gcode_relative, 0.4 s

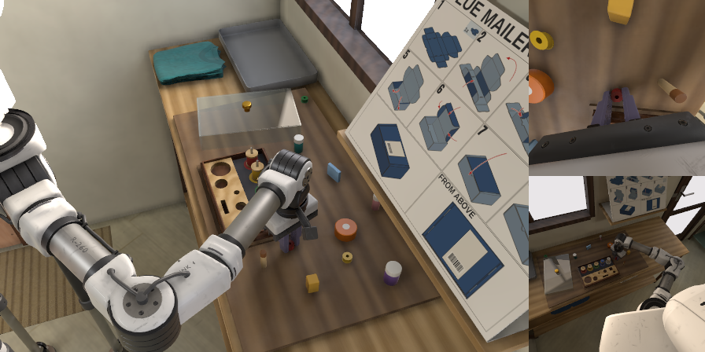R 718 57 27, 0 1 -100, -78 -62 -1, 19. Base. Camera 700 -580 877, -3 70 -71, 100 2 -3

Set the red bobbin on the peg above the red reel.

G91 G1 X-1.3 Y1.7 Z19.7 A0.0 B0.0 C0.0 S15.3
